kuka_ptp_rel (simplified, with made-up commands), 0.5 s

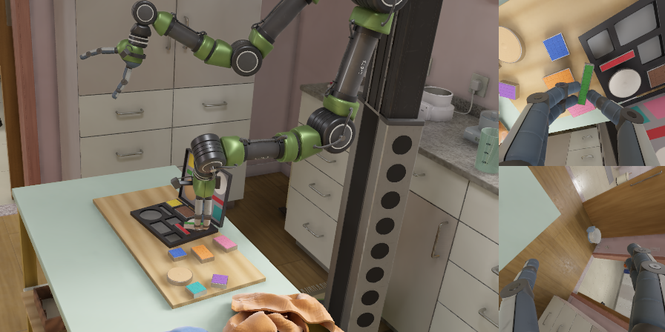R joints 0 31 87 9 -106 13, 756 -207 341, 77 -1 -64, 62 -23 75, 126, tips 0 -75 146, 12 74 147, -12 74 147. L joints 15 6 86 37 -102 75, 485 264 86, 1 4 -100, -8 -100 -4, 9, tips 0 15 145, 12 -10 147, -12 -12 146. Torso joints 802. Camera 681 1605 871, -21 -89 -41, -98 19 9

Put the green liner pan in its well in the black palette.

R: PTP_REL {A1 -0.01, A2 -0.09, A3 0.22, A4 0.00, A5 -0.09, A6 0.02}
L: PTP_REL {A1 -13.94, A2 12.56, A3 -18.82, A4 -3.97, A5 5.65, A6 -6.24}
L: GRIP(0.0)
